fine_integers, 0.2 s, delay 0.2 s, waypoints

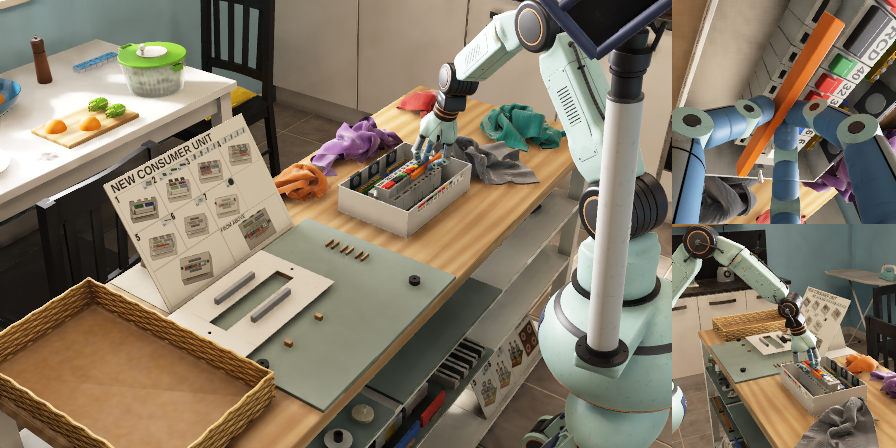R 526 -219 119, 29 -1 -96, 96 -3 29, 5, tips 0 -16 146, 7 5 147, -5 5 147. Base. Camera -331 1342 1074, 49 -68 -54, -81 -59 0
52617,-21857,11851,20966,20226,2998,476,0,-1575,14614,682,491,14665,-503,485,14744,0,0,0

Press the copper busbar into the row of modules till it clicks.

52707,-21852,10630,20701,19538,3952,0,0,-676,14186,-399,-286,13904,698,-416,13937,2,-11,0
